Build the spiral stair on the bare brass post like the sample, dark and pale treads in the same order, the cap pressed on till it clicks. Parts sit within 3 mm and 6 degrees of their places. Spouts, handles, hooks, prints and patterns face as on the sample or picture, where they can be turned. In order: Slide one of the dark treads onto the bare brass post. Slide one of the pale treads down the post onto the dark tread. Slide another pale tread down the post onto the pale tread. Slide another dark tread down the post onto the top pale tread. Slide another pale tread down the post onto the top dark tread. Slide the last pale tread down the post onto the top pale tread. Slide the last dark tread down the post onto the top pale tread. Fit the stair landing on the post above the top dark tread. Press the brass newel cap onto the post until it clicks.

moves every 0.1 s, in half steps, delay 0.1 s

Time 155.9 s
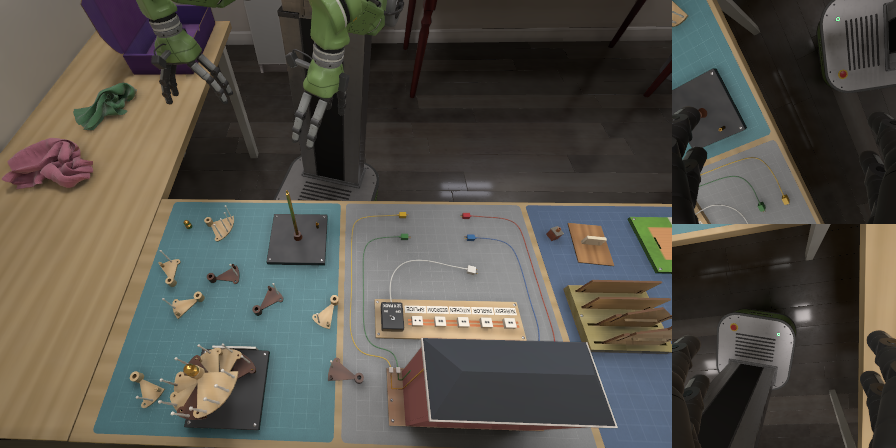C558 R410633431507599491401508513126t518426647i518574647m482574647r482426647e432598504 L487633402483599495547512587126t518574647i518426647m482426647r482574647e525601470

hold
R501502494499496502500t500506500i500494500m500494500r500506500 L497508494500504500500
R500508484494490506500t500512500i500489500m500489500r500511500 L490520481500512500500
R500514470493482510500t500511500i500489500m500489500r500511500 L479534464502520501500
R498518458490476515500t500509499i500489499m500489499r500511499 L470544450502528501500
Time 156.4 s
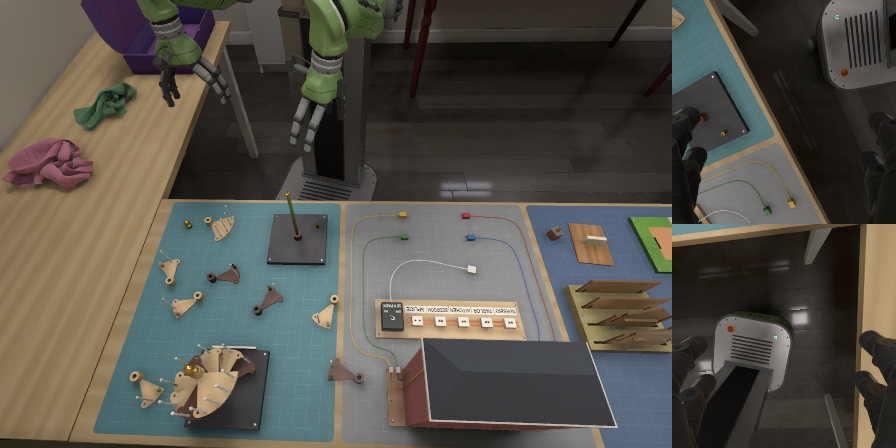C558 R410635427504599488400505506111t518437647i518564647m482564647r482436647e431601502 L485637398483599497554511584126t518574647i518426647m482426647r482574647e523603466

R498518449489472517500t500506500i500489500m500489500r500511500 L472550439501530503500
R499514447486472517500t500505500i500489500m500489500r500511500 L479548430501528503500
R500510445486472517500t500506500i500488500m500488500r500512500 L506538426500516504500
R503508445486472517500t500507500i500489500m500489500r500511500 L541526429498500504500
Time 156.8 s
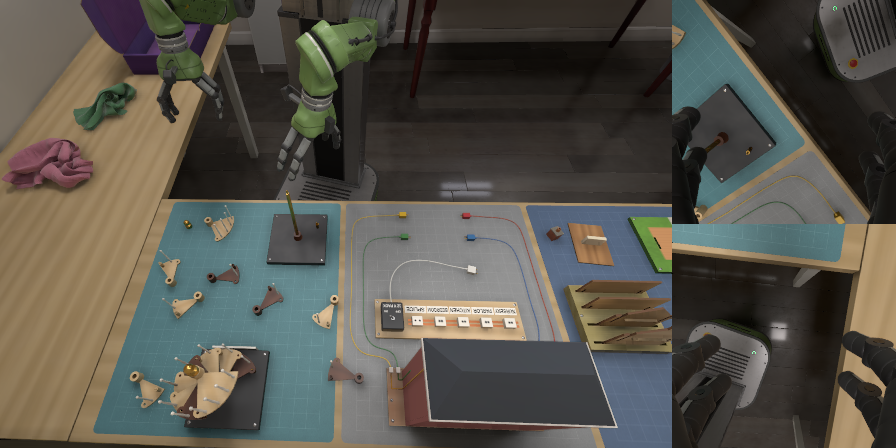C558 R410638416495598480401492486091t518444647i518551647m482551647r482449647e428609497 L481647384481598502568511573126t518574647i518426647m482426647r482574647e518605453

R504504443488472518500t500508500i500489500m500489500r500511500e494532469 L569514440498486504500e502504480
R507500445487474520500t500508500i500488500m500488500r500512500e495518479 L584508450499480502500e511498479
R507496445487474520500t500508500i500488500m500488500r500512500e499502490 L590504460498476499500e514498483
R508494443487474520500t500509500i500488500m500488500r500512500e500494496 L593502466498474499500e515498485
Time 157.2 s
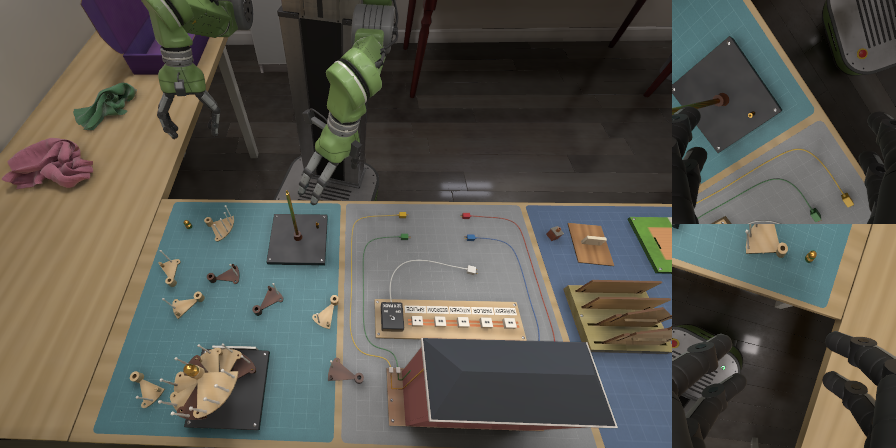C558 R410639404486594470408477469067t518454647i518537647m482537647r482463647e427612492 L497649373480598500558512581126t518574647i518426647m482426647r482574647e520605448

R509492441487474520500t500509500i500488500m500488500r500512500 L594504474498474499500
R510490439486474522500t500511500i500488500m500488500r500512500 L596502479498474499500
R512486440486474522500t500512500i500494500m500494500r500506500 L597502484498472499500
R513482443486474522500t500512500i500495500m500495500r500505500 L598502492500472500500
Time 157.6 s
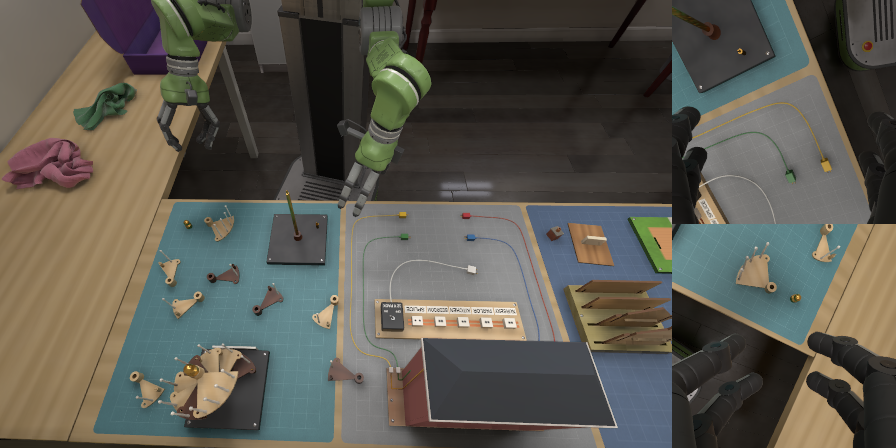C558 R412637390479589459420460455041t518467647i518524647m482524647r482476647e427613487 L517650368480598495542513590126t518574647i518426647m482426647r482574647e523606446

R513482450488478518500i500499500m500499500r500501500 L588500498500476500500
R512484461491482516500t500506499i500488497m500488497r500512497 L570498501498482499500
R508488477494488511500t500502500i500499500m500499500r500501500 L544500503499488497500
Rt500504499i500495499m500495499r500505499
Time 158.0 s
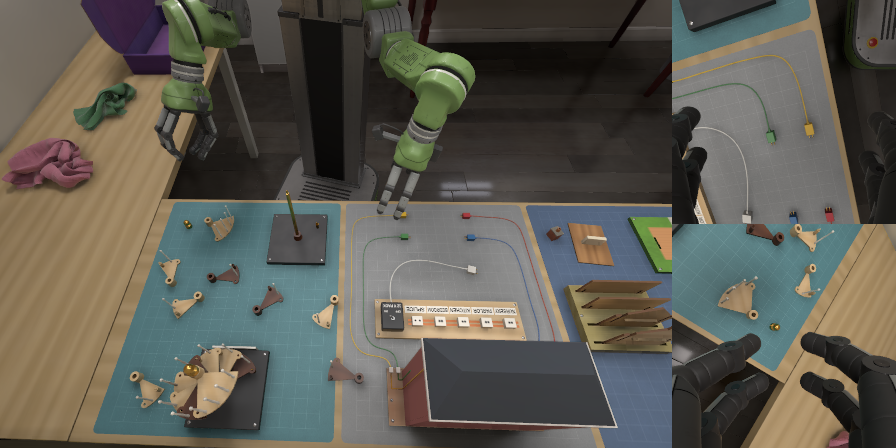C558 R414634381475583451431449448026t518476646i518517646m482517646r482483646e428614483 L532650367480598492529513595126t518574647i518426647m482426647r482574647e526606445

R500498500t500502500i500505501m500505501r500495501 L503498504
hold
hold
hold
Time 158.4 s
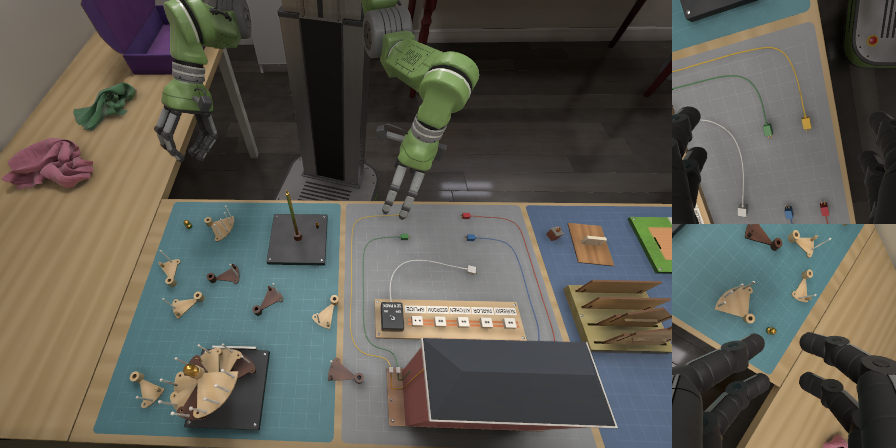C558 R415633381475583450432448448028t518478646i518522646m482522646r482478646e428614483 L532650367481598492528513595126t518574647i518426647m482426647r482574647e526606445

Re500534487
R498498504 L499498502
R497498505
L498498504
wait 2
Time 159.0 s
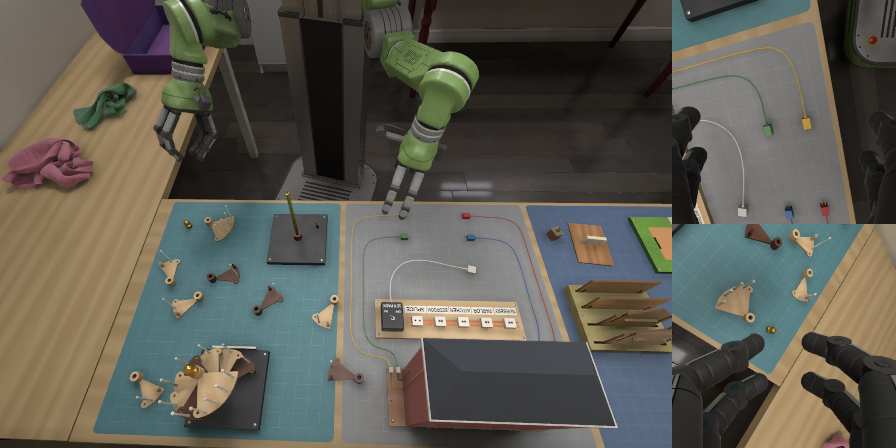C558 R414633381475583450432448448028t518478646i518522646m482522646r482478646e428614483 L532650367481598492528513595126t518574647i518426647m482426647r482574647e526606445

B501499501
B505496509
B512489524
B521481541
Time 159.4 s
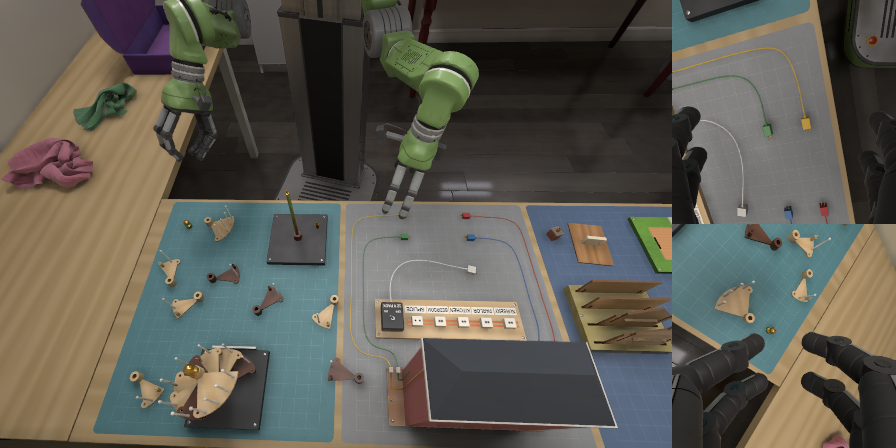C558 R415633380476583449433448447028t518478646i518522646m482522646r482478646e426614480 L533650368481598492527513595126t518574647i518426647m482426647r482574647e526606445

B529475555
B535471565
B538468572
B539467575
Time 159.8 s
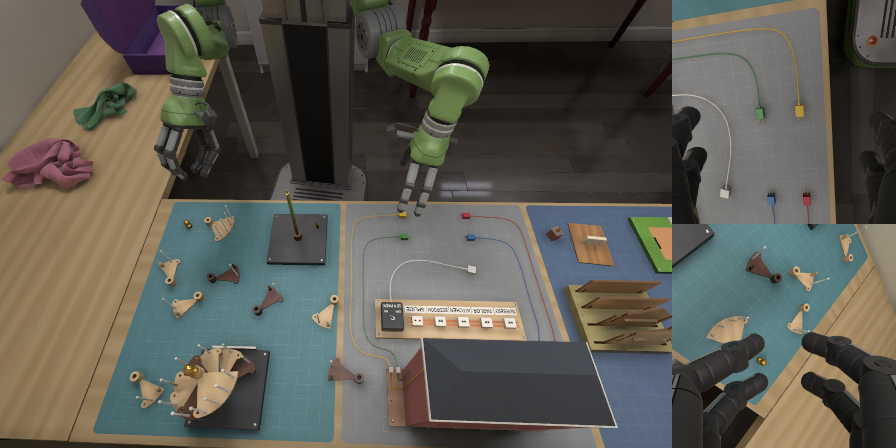C558 R421633362485583446442448437028t518478646i518522646m482522646r482478646e415614461 L539650369483598489511513599126t518574647i518426647m482426647r482574647e519606444

B539468573
B535471566
B530475557
B522481543
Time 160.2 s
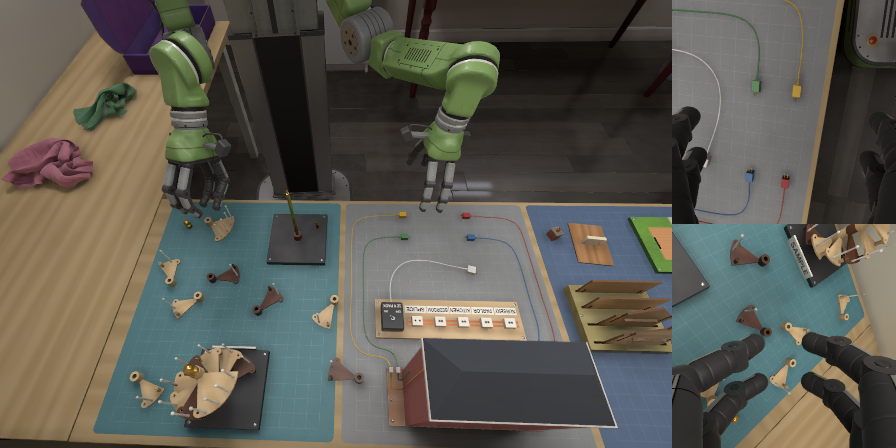C558 R433634341496583445456449426028t518478646i518522646m482522646r482478646e408614438 L548650371485598486491513599126t518574647i518426647m482426647r482574647e513606442

B514487528
hold
hold
hold
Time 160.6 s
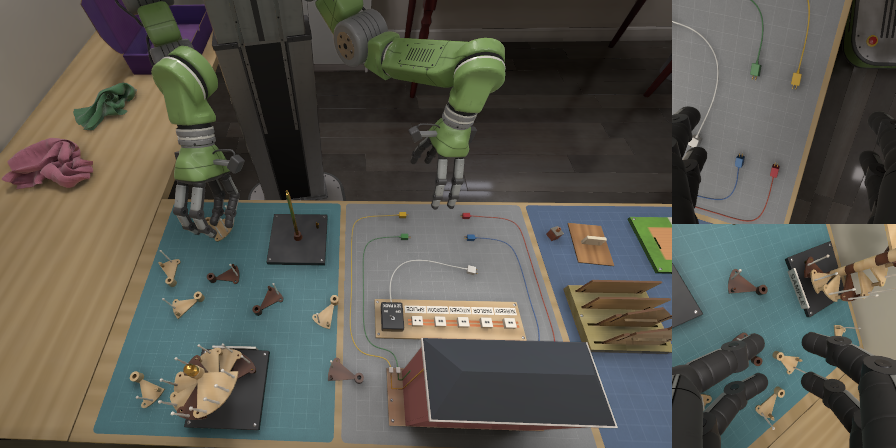C558 R438634334500583444461449424028t518478646i518522646m482522646r482478646e407614432 L550650372486598485484513598126t518574647i518426647m482426647r482574647e512606441

hold
hold
hold
hold
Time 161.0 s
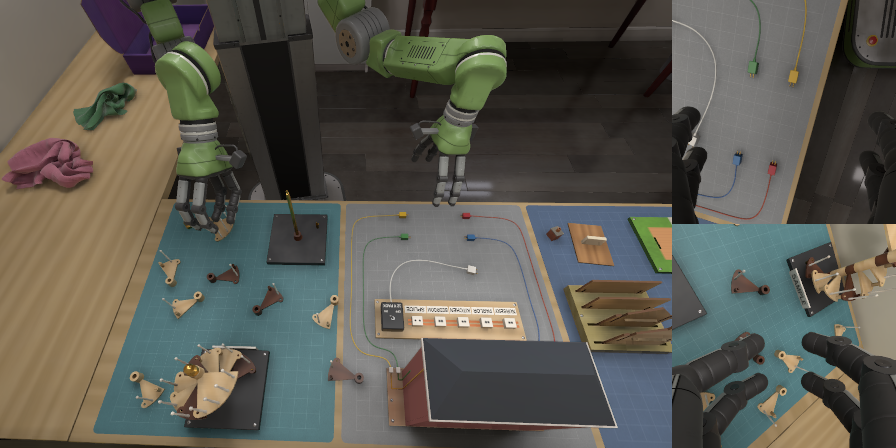C558 R439633335499583444461448424028t518478646i518522646m482522646r482478646e407614432 L551650373486598485484513598126t518574647i518426647m482426647r482574647e512606441

hold
hold
hold
hold
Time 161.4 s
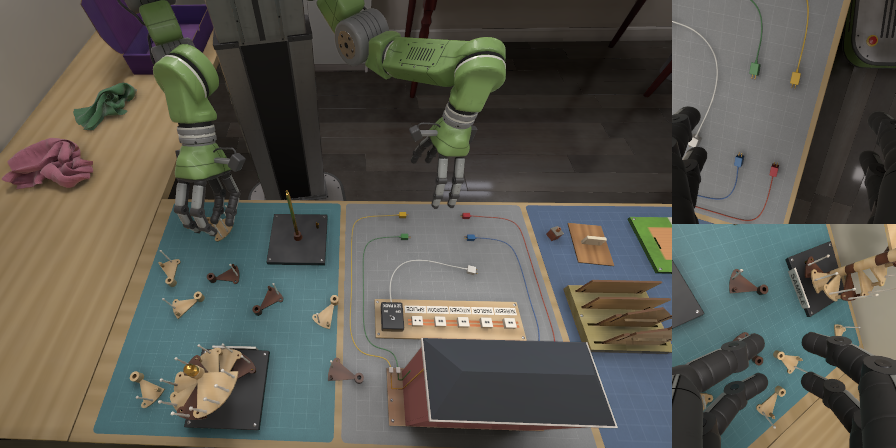C558 R438633335499583444461449424028t518478646i518522646m482522646r482478646e407614432 L550650373486598485484513598126t518574647i518426647m482426647r482574647e512606441

hold
R498502499501496503500
R501504498500490504500
R504506497502484505500
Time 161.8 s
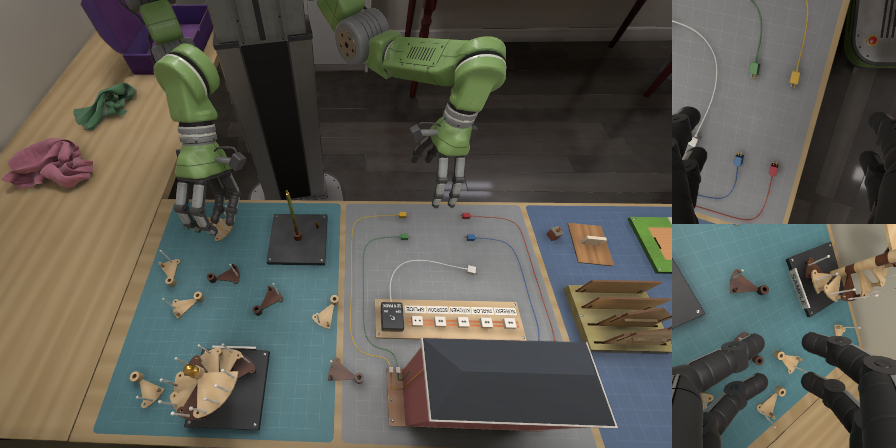C558 R438634335499583444463448423028t518478646i518522646m482522646r482478646e407614432 L551650373486598485484513598126t518574647i518426647m482426647r482574647e512606441

R505510496502478508500
R506514494502472513500
R508516493503466515500
R509518491502460517500
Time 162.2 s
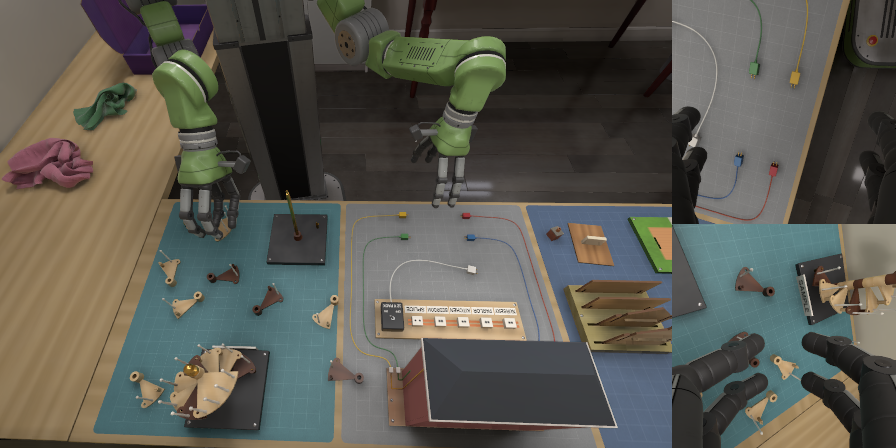C558 R440636333503584446480447417029t518478646i518522646m482522646r482478646e407614431 L551650373486598485484513598126t518574647i518426647m482426647r482574647e512606441

R510520490502456517500
R508524489501450519500e501498489
R509524487500446521500e502496488
R511526488498442521500e502498488
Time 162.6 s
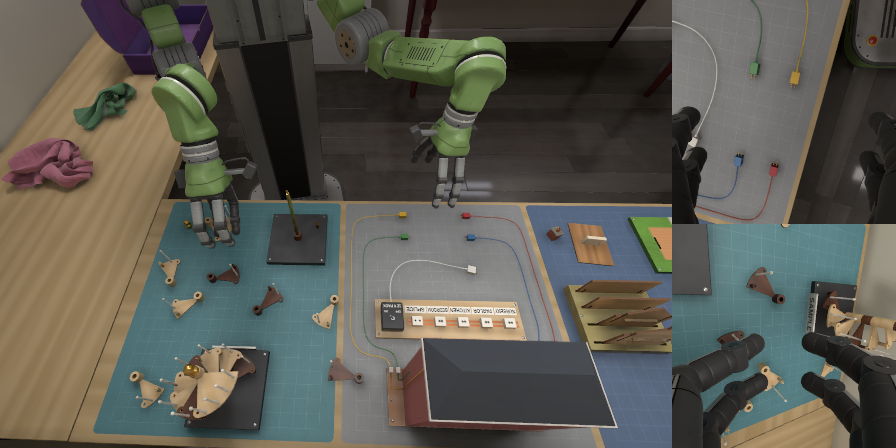C558 R442641331509586449515448416029t518478646i518522646m482522646r482478646e408614428 L551650373486598485484513598126t518574647i518426647m482426647r482574647e512606441

R512526486498438521500e503502486
R510526485495434522500e502500483
R511526483493432521500e502500483
R510526482490432522500e501500485
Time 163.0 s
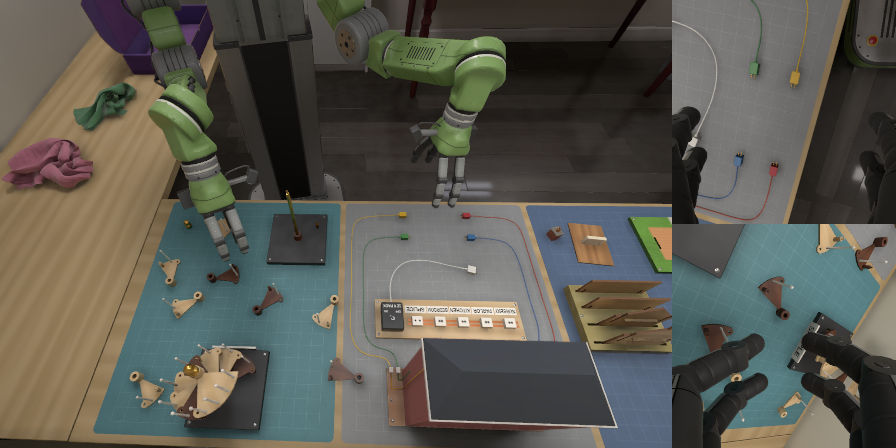C558 R445647328517587453558453433029t518478646i518522646m482522646r482478646e408614426 L551650373486598485484513598126t518574647i518426647m482426647r482574647e512606441

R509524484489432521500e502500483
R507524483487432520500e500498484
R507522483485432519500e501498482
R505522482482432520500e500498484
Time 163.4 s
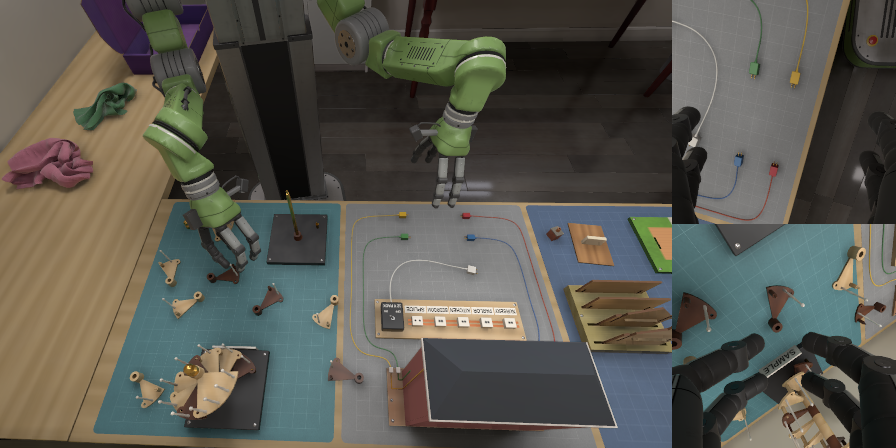C558 R448652324526586457587460473029t518478646i518522646m482522646r482478646e408614422 L551650373486598485484513598126t518574647i518426647m482426647r482574647e512606441

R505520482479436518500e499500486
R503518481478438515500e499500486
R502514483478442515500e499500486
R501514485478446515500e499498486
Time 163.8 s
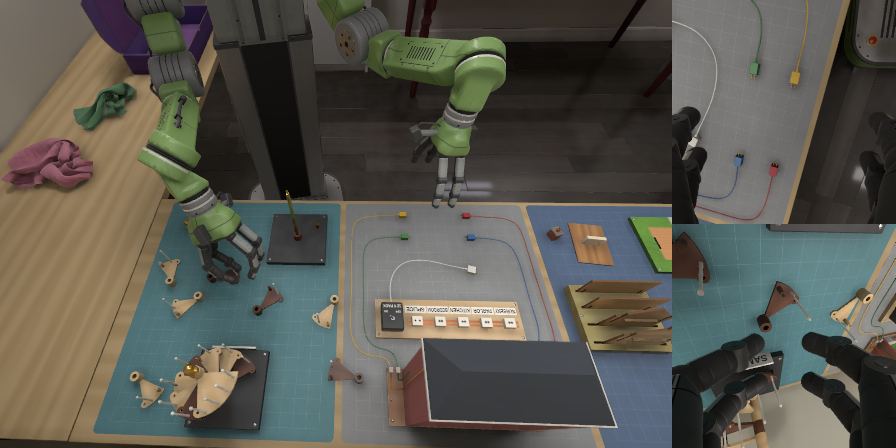C558 R449656320535584459594471520029t518478646i518522646m482522646r482478646e408614419 L551650373486598485484513598126t518574647i518426647m482426647r482574647e512606441

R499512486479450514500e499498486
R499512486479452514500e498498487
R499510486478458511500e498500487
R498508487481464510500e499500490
